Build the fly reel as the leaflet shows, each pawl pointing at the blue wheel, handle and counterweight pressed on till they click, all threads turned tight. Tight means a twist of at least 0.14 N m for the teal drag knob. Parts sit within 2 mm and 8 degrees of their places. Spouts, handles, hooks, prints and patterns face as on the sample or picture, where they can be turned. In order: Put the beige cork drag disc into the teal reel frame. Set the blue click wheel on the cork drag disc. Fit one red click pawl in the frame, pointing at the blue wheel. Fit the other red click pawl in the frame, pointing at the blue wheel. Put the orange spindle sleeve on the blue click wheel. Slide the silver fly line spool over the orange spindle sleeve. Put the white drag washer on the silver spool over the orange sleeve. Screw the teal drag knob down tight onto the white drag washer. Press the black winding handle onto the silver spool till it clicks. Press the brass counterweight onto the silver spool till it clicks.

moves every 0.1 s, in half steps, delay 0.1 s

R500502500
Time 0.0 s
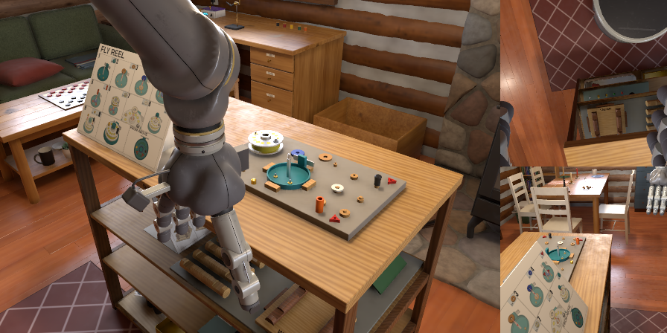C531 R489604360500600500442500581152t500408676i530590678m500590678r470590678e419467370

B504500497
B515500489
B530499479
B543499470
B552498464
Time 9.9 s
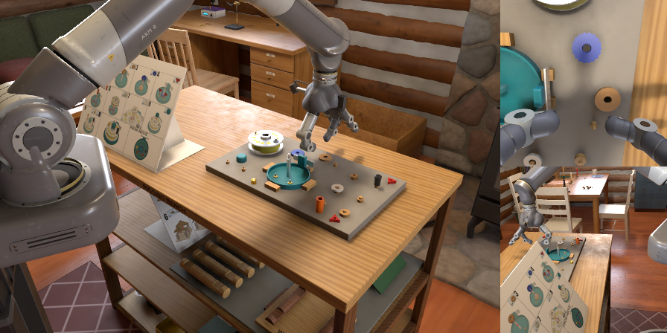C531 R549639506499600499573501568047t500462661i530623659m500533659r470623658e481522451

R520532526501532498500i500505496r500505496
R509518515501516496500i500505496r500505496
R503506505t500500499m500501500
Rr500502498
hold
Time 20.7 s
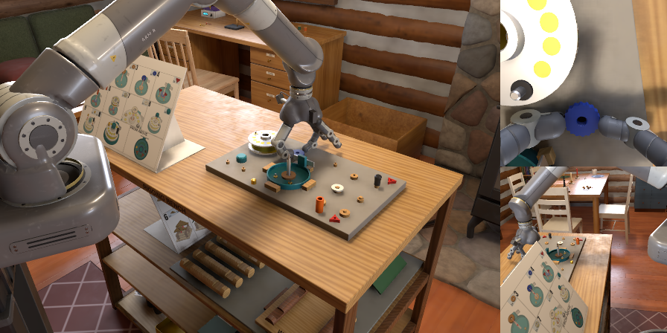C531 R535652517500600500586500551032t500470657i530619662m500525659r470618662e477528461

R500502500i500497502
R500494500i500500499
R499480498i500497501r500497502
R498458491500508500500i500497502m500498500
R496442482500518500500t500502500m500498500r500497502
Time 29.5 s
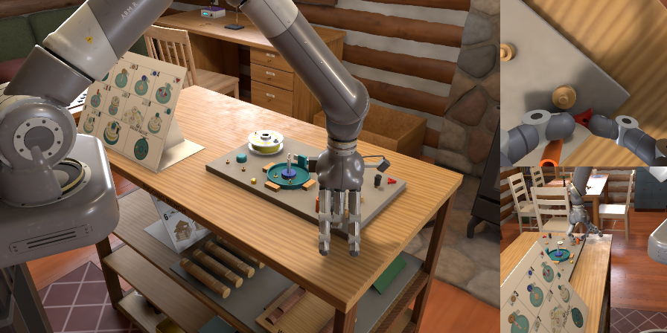C531 R549651441500600500491500400013t500479658i530615665m500515660r470617663e479514445

R498474499i500505496r500499501
R495448505500498500500
R490430516500494500500
R474434536500484500500
R457450559499474502500
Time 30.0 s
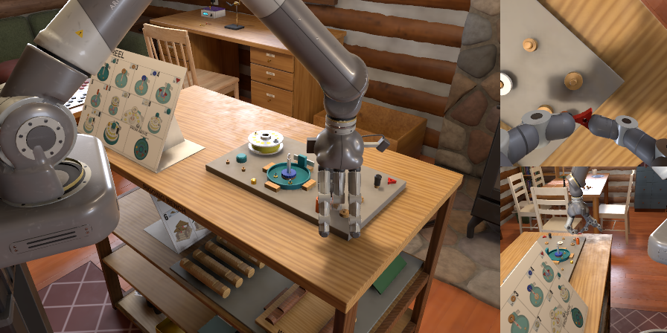C531 R547638444501600500495500400013t500479658i530617664m500515660r470616664e473508444

R447474575499468502500
R441496582500466500500
R440506583500464500500
R440508583499464502500
R440510585499464502500
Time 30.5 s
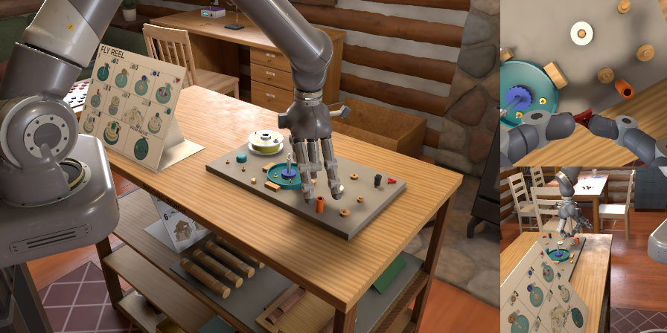C531 R530633467500600500530500405013t500479658i530617664m500515660r470616664e459500448

R440514583500466500500
R446530572502470501500
R455548560502474501500
R474554536500484500500
R490546516500492500500
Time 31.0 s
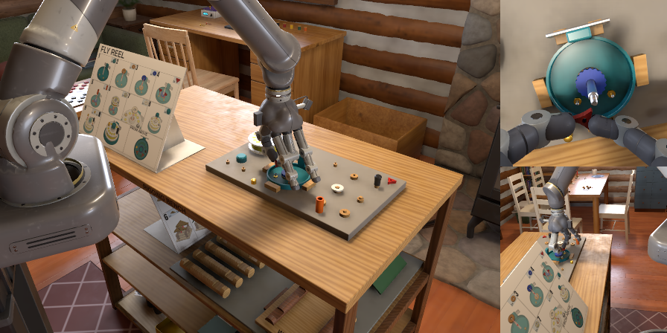C531 R518643486500600499554499416013t500479658i530617664m500515660r470616664e456504456

R497526503
R501508498
hold
hold
R502502501499498504500
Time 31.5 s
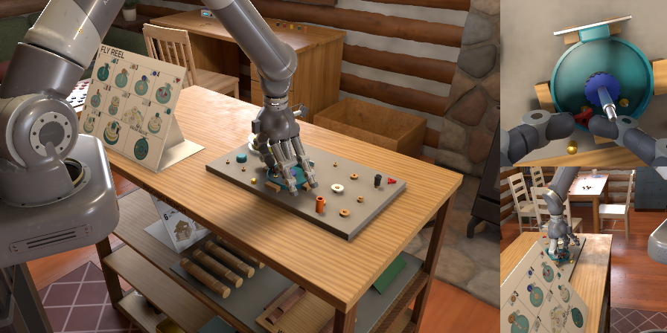C531 R517646486500600500555500416013t500479658i530617664m500515660r470616664e457505457

R504502501497496505500
R506504502496494507500
R504504501497494505500
R502506499497496503500
R500510500
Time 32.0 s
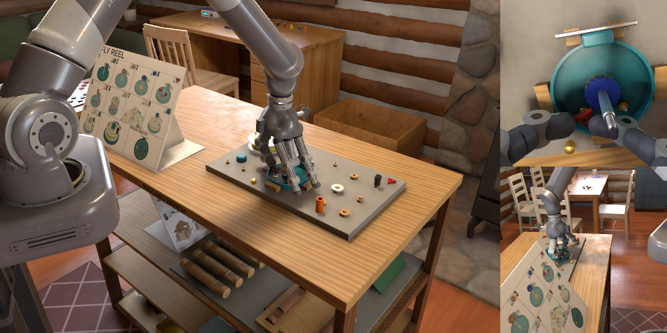C531 R518646486496600497558500419013t500479658i530617664m500515660r470616664e459508458

R500512500
R500512500
hold
hold
R500502500
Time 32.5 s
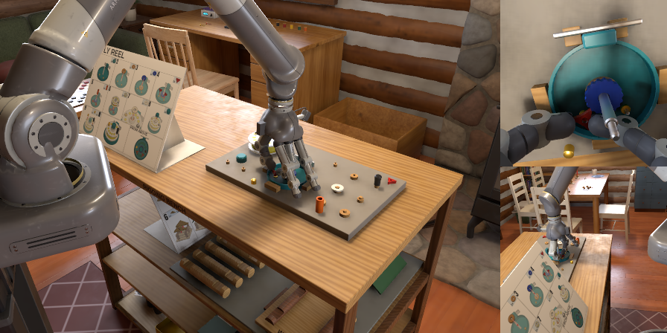C531 R518648486495600496558500419013t500479658i530617664m500515660r470616664e460509458

hold
Rt500501500i500502498
Ri500501499m500499500
Rt500499500i500501500m500501500
Rt500498500m500503500
Rt500496500m500504500
Rt500498500i500505496m500506500r500504497
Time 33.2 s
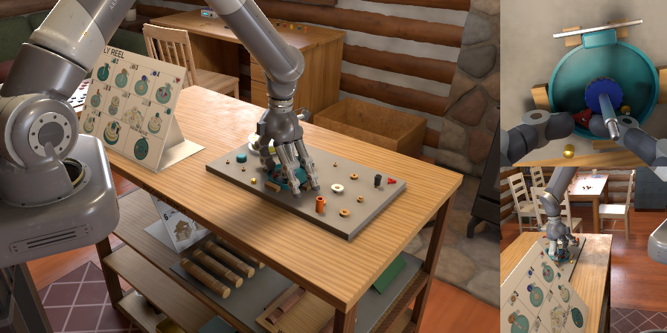C531 R518648486495600496558500419016t500477658i530616664m500517660r470616664e460509458

Ri500506495m500504500r500506495
Ri500506495r500507495
R500500500i500504496r500505496
R500484500i500503497r500503497
R502462499t500497500m500503500
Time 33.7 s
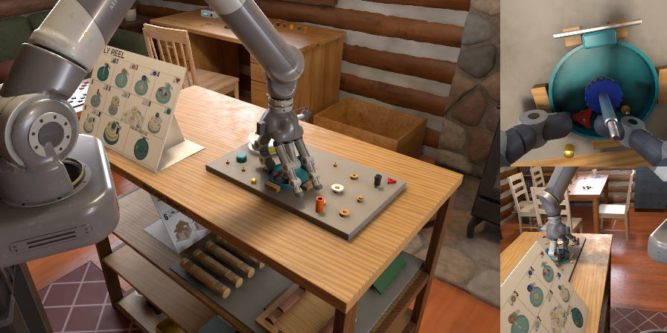C531 R518647486495600496558500419021t500476658i530623659m500521660r470624658e460509458

R515440498501502498500r500501499
R532430496501506498500
R559446495502512499500t500499500
R583474491503516497500
R598500491503516497500
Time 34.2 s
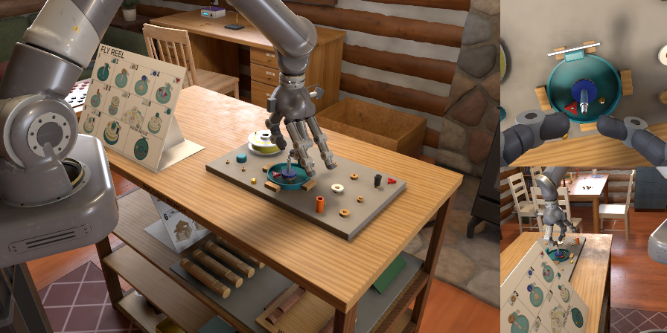C531 R530632485498600498552500414027t500474658i530624657m500524661r470625657e460505454

R602514492503516497500
R602520490503518495500
R600520489502518492500
R600518489502518492500
R602518492504518493500
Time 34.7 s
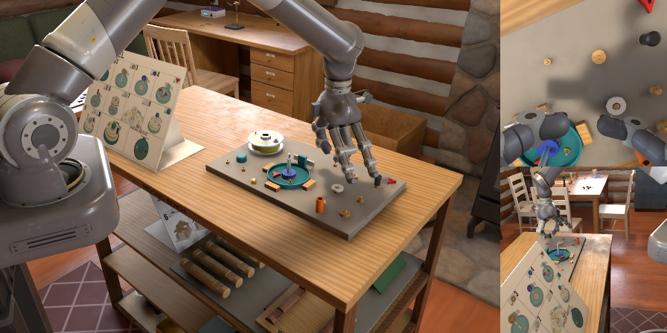C531 R555635482501600500538500408027t500474658i530624657m500524661r470625657e472516455

R602520492504518493500
R600520489502518492500
R598522491502516492500
R591524493502516492500
R568528493502512494500
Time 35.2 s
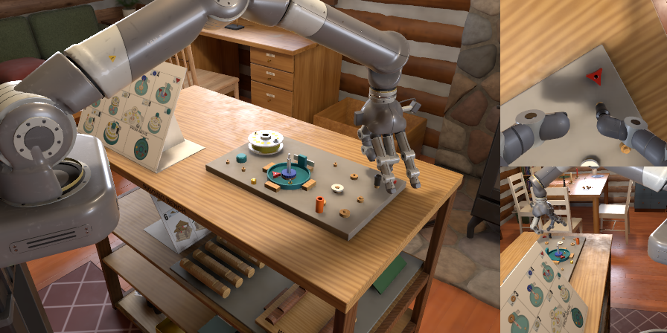C531 R585641479507600501521499402027t500474658i530624657m500524661r470625657e491541453

R540528496503506497500
R516518500503504497500
hold
hold
hold
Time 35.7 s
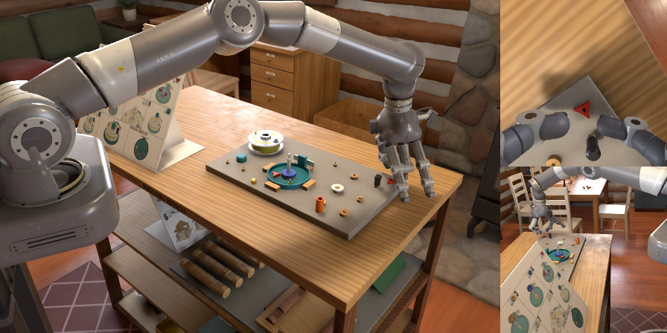C531 R591644479509600502517500401027t500474658i530624657m500524661r470625657e495547451

R500518500500496500500
R500534500500492500500
R500536500
R500526500
R498512499
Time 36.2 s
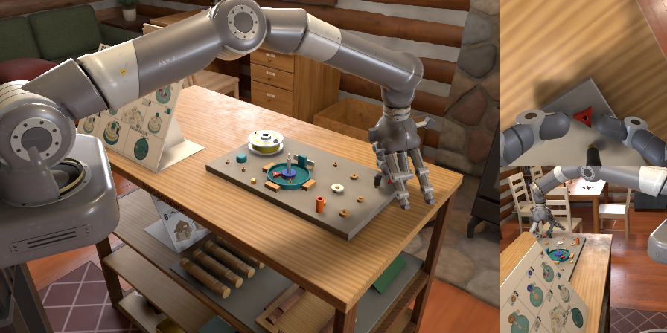C531 R591651479508600502521500402027t500474658i530624657m500524661r470625657e496550451

hold
R500502500
Rt500505500m500495499
Rt500506500
Rm500495500
Rt500504500m500495500
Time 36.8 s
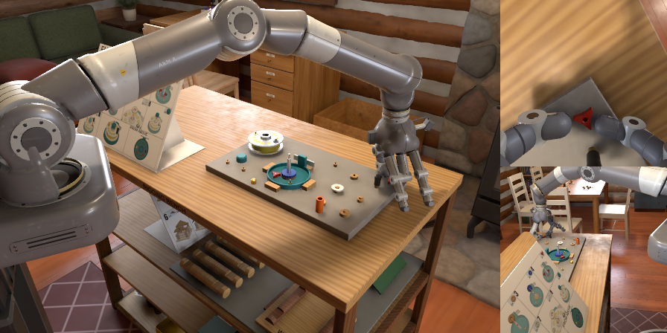C531 R590651479508600502521500402021t500477658i530624657m500521660r470625657e495550451

Rm500495500
Rt500503500m500495500
Rt500503500m500495500
Rt500500499i500499501m500498499r500498501
Ri500496504r500495504
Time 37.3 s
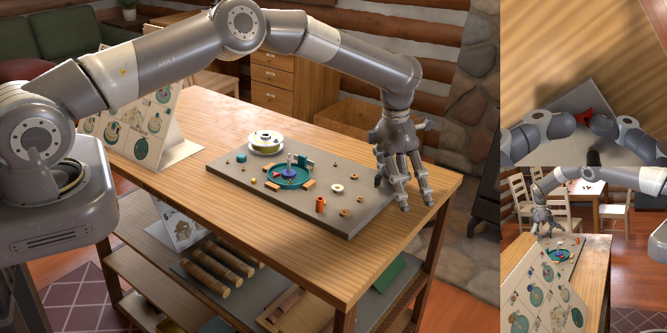C531 R590651479509600502521500402013t500480659i530624657m500516661r470625657e495550451

Ri500495505r500494505
Ri500493505
Rt500502499i500498502m500498499r500496504
hold
R500500500i500498501r500497502
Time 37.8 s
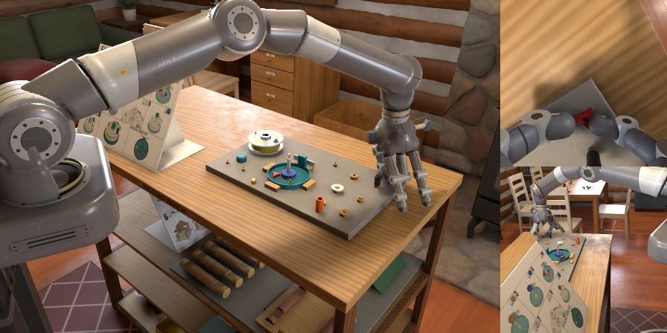C531 R590651479508600502521500402013t500479658i530619662m500515660r470619662e495550451

R500490500500498500500i500499500r500501499
R498476499500496500500
R485456500500488500500t500501500r500499500
R471444499500476500500
R451452497500458500500
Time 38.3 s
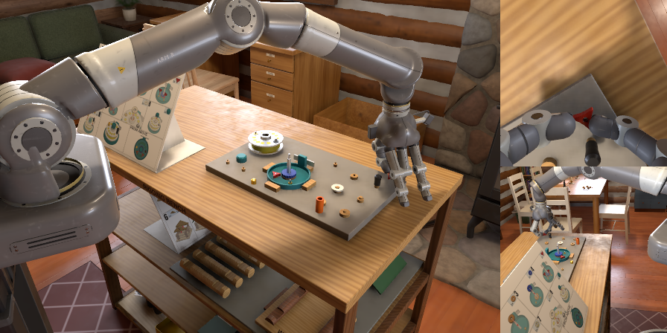C531 R588644479509600503528500404013t500479658i530614666m500515660r470617663e492541451

R433472497500442500500
R426492497498436499500
R424502496498436501500
R424508496499436502500
R427508495499434502500
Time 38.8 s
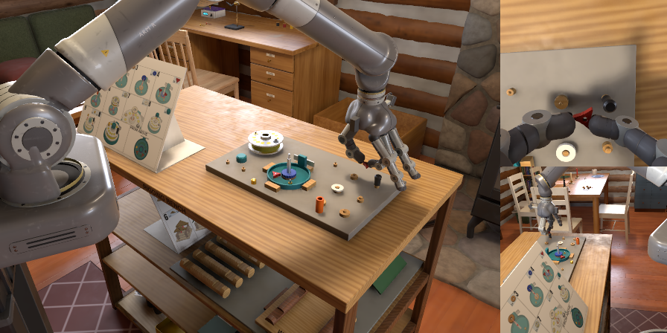C531 R570639479507600506575499434013t500479658i530614666m500515660r470615664e483520446

R427506495499434502500
R426508497499436502500
R426508497499436502500
R427508495499436502500
R426508497499436502500
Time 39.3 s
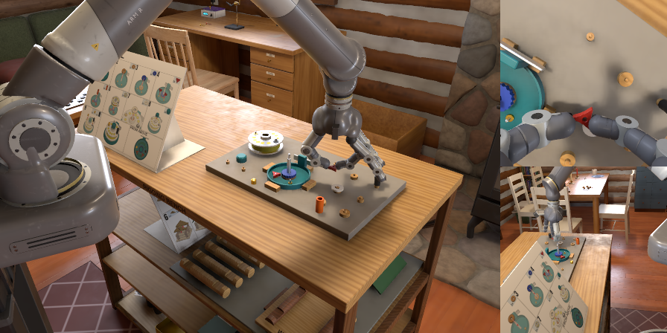C531 R551640478502600509599499485013t500479658i530614666m500515660r470615664e479511440

R426508497499436502500
R426512497499436502500
R431516496499440502500
R449520499499456502500
R469522500500472500500
